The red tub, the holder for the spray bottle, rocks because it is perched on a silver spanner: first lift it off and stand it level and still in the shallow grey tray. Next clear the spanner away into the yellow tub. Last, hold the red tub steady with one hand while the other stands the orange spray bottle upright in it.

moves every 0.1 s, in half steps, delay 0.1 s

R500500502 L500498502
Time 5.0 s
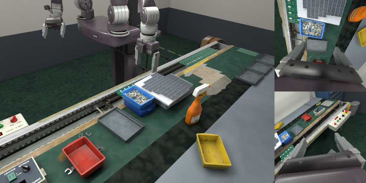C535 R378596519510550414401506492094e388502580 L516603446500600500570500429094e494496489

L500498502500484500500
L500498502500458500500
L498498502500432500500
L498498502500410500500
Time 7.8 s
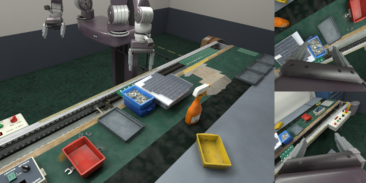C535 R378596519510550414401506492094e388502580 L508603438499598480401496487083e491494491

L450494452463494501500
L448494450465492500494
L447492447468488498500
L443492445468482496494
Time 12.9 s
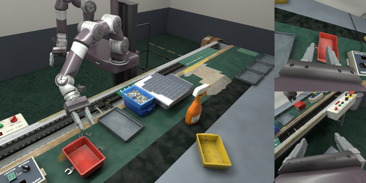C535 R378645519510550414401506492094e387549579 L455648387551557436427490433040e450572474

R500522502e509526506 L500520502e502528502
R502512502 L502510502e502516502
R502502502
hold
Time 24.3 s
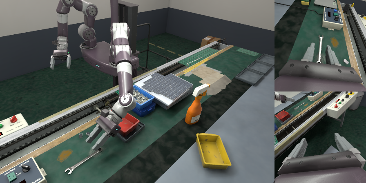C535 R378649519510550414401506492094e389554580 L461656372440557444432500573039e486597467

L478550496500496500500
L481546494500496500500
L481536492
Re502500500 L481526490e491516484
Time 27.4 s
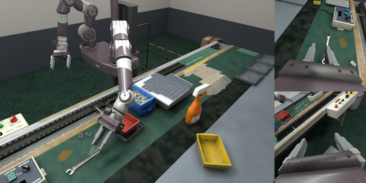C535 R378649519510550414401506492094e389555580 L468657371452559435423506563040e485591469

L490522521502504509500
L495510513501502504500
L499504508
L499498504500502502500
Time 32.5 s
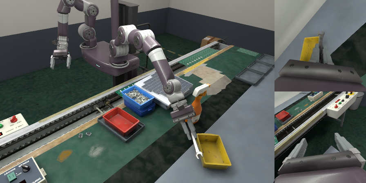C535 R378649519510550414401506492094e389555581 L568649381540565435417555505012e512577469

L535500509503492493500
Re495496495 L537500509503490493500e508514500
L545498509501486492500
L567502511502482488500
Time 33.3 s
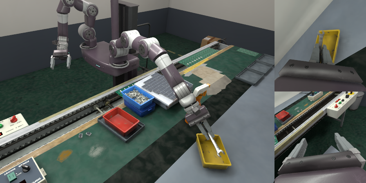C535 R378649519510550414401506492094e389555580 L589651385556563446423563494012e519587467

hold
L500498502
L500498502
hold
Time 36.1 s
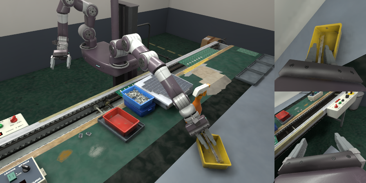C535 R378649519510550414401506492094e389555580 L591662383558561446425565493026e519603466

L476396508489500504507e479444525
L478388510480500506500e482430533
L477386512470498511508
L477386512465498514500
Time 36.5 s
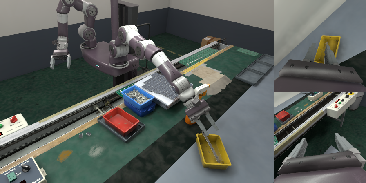C535 R378649519510550414401506492094e389554580 L586639384556557439422561485039e515591472

L477386512467498514506
L478384518467498512500
R502498498500498500497 L477390524466496510503
R521492488500490502500 L481410527468490510500
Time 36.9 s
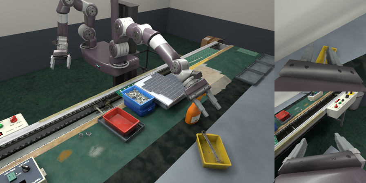C535 R378649519510550414401506492094e388554580 L581615387552544427418548470048e510575482

R542486473501482504495e504484478 L485438526474482509500e486488520
R558484462501474506500e503478464 L490460522478476508500
R570484454501468506495e513482466 L492470523478472506504e487504514
R576482451500464508500e524488470 L492478529481466505500e490516512
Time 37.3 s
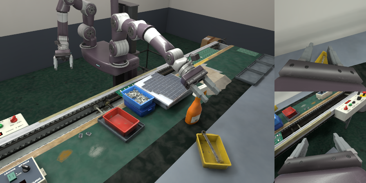C535 R389646512521552417403502477081e390551576 L578603393558534426419534452052e504572489

R581482448500462508495 L492482533479458502500
R583482447501464506500e530494471 L487486534479450502500e481576535
R586484443499470506494e525492462 L484492534479440502503e483492535
R587486439497476504500 L484494530482430501500
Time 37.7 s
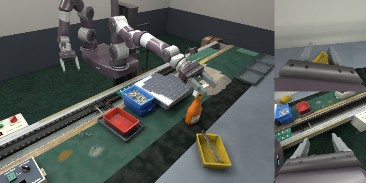C535 R407643500538555426412498453070e396550570 L578600401562528426421519442055e499587496

R589488437497480504495e534504462 L483500535479418502500e486254422
R591492438499482504500 L475506536478408500500e483240409
R590496433499484504494 L488538595485386503503
R588502435498484502500 L496578660497376514500
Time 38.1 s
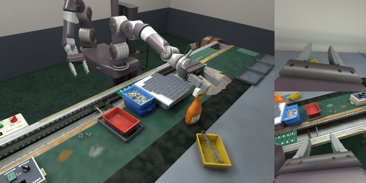C535 R427641485547556432420494440059e403550561 L575591390562515423422500437058e500573492

R587500439498482502495 L496580684505386519500
R588504441497482504500 L490564649510416522500
R589508439497484504494 L495532572508454524504
R590512435497486504500 L500524541507468526500
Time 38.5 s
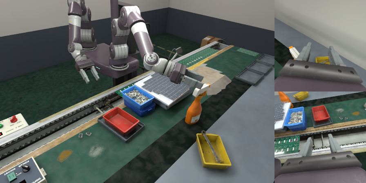C535 R446642471554556438428492431048e411554551 L575602416593525472473493404062e494555487

R588516435498490502495 L497524540507470526500
R585520437498494502500 L495524540507470526500
R585522439498496500495 L495522540507470528503
R578524443498496500500 L495520538507472526500
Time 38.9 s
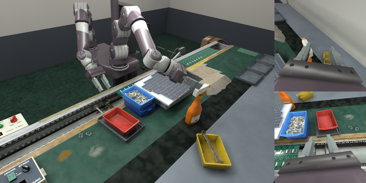C535 R465647457557557441433490426038e420563540 L574607424590543494496495400065e495555485

R568524450 L496520534506476522500
R550518461498498500500 L497516526505482517500
R533512476 L497510518502488511500
R517506487 L496504511501492506500e507496487
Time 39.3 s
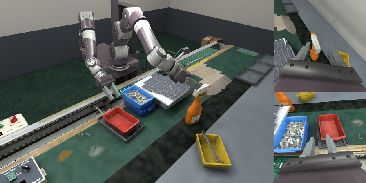C535 R479652447559557442435490424038e429574531 L574611430583556510512499401065e497555483

R507500493
R502500498 L499498504
R500500502500500500500
hold
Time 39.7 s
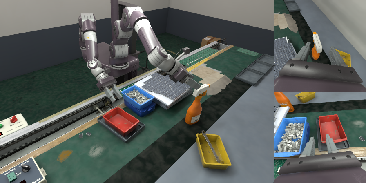C535 R481653445559557442435490424038e430575529 L574612431581557512515499401065e497554482

hold
R500498502
hold
hold
R499496504
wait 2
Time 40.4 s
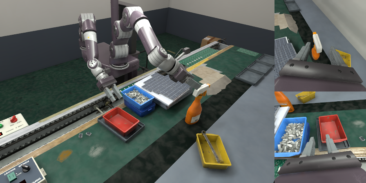C535 R481652445559557442435490424038e430575530 L574612431581557512515499401065e497554482

R510514490500500500494 L519514510502494500510
R519528477500502500492 L538530513502490500513
R523534474 L544536512500492500500
R521530475 L538536513500494500496
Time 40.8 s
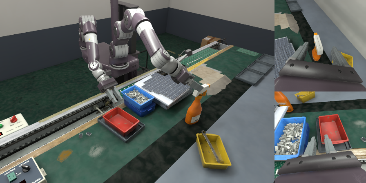C535 R483655443558557442435490425030e432579527 L578615432581557516519500402078e500557480

R518524479 L532534514
R520524481 L528534511500498500495
R517522483 L525530507
R515516486 L519526506
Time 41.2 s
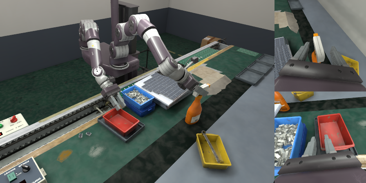C535 R488662437558557442435490425030e435588524 L586624434580557518522501402072e506562477

R507508493 L509512504
L502502502
hold
hold
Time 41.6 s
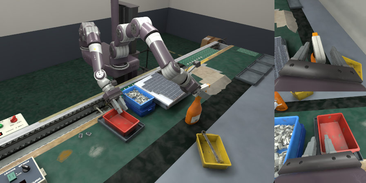C535 R490664435558557442435490425030e436592522 L588627435580557518522501402072e508564476

hold
hold
R499498504500500502470 L499498504500500500460
L499496504500500500460
L498496502498500500460
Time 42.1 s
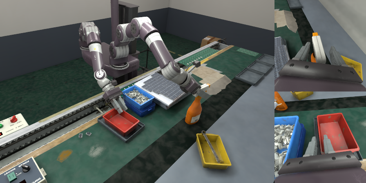C535 R490664435558557442435490425010e436592523 L588627435580557518522501402051e508564476

L498498500498502500464
hold
L500498502500500500500
L498484502
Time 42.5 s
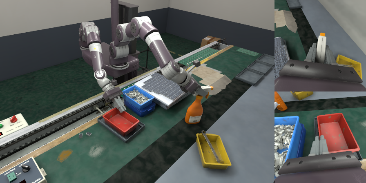C535 R490664435558557442435489425005e436591523 L588627435580558517521500402028e507564477

L495458503
L483426503498502500500
L462406499498504498500
L438410496
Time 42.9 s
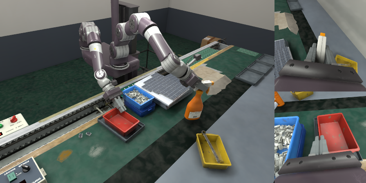C535 R490664435558557442435489425005e436591523 L586617435580558517520501402028e505560479

L416428490498502498500
L405448486498504498500
L399464485500506498500
L395474484500510500500
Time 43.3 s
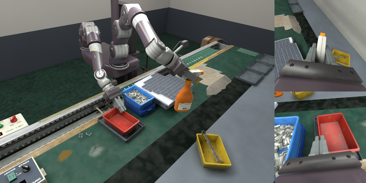C535 R490664435558557442435490425005e436591523 L567604432580558514517501401028e495552484

L393480482498518500500
L392486482498524500500
L392492482500526500500
L392498482500526500500
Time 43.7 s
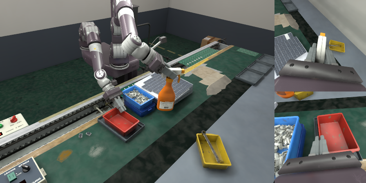C535 R490664435558557442435490425005e436591523 L544601428582558502503500400028e484547490

L392502482500526500500
L396506480500528500500
L404508482500530500500
L414510484500532500500
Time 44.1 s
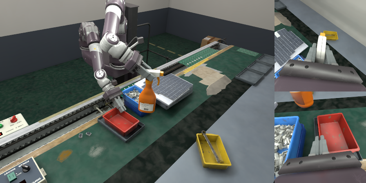C535 R490664435558557442435490425005e436591523 L521603423580558485482500402028e476544495

L425512486500534500500
L432512485500538500500
L434514485500538500500
L437516488500536500500
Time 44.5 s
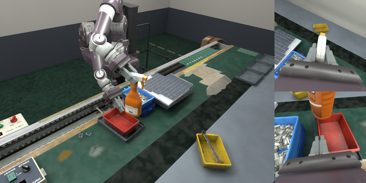C535 R490664435558557442435490425005e436591523 L505606419574558465457500410028e472543500

L443516489500532500500
L454510493500526500500
L468506496500518500500
L482502499500510500500
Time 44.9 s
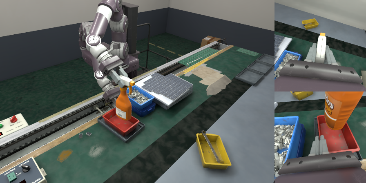C535 R490664435558557442435490425005e436591523 L494610416564558449438500421028e470542504

L492500500500506500500
L495496503
hold
hold
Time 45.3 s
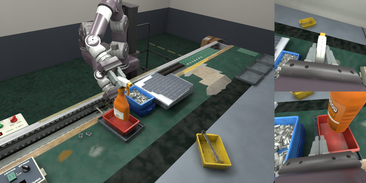C535 R490664435558557442435490425005e436591523 L492610416562558447435500424028e470542505

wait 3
L501496504
hold
L501496504
hold
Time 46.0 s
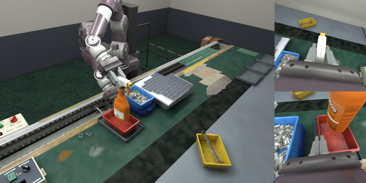C535 R490664435558557442435490425005e436591523 L492611416562558447435500424028e470542505

hold
L497514504
L497534504
L497542504
L497542504
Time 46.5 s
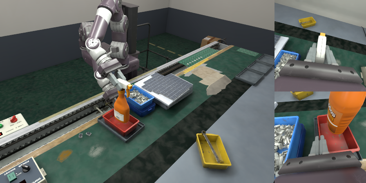C535 R490664435558557442435490425005e436591523 L492615416562557447435500424028e470543503

L497534504
L499526506
L499520504
L499518504
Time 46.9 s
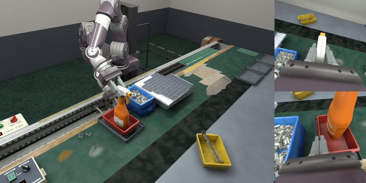C535 R490664435558557442435490425005e436591523 L492623416562557447435500424028e469546499

hold
L499498504
hold
hold
hold
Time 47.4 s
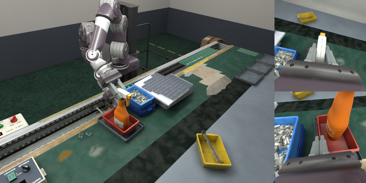C535 R490664435558557442435490425005e436591523 L492626416562558447435500424028e468547497

R500500502500500500521 L499498504500500500530
hold
hold
hold
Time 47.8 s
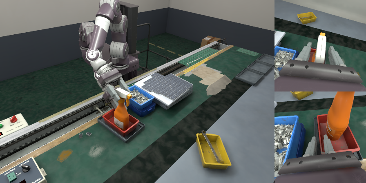C535 R490664435558558442435490425026e436592522 L492626416562558447435500424058e468547498

R499494504498500500508 L499494504
R489474514 L485478515
R479450527500500500512 L470458529500500500507
R462434542 L455436542
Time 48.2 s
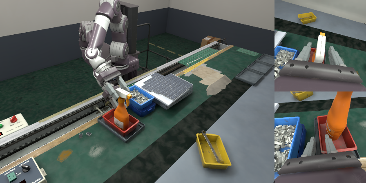C535 R488661437558557441435489425046e436589523 L490623418562558447435500424058e468546499

R449430554500500500510 L446426549500500500503
R449434555 L446428547
R454446550502500500504e483462523 L455438542e503476537
R466460538e478452528 L468454531e501486516
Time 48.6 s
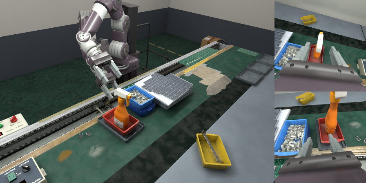C535 R478647447558557441434489425060e429572531 L479608428562557447435500424068e469541511

R477472526e492472511 L478468520e501490514
R487486514 L488482512
L497494506500500500503
L500498502
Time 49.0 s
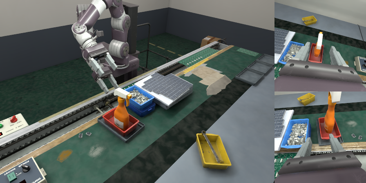C535 R474642452557557442434490425060e426565536 L475603431562558447435500424068e469538515

hold
hold
hold
hold
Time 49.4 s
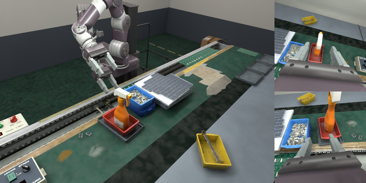C535 R474642452557557442434490425060e426565536 L475603431562557447435500424071e469538515

hold
hold
hold
hold
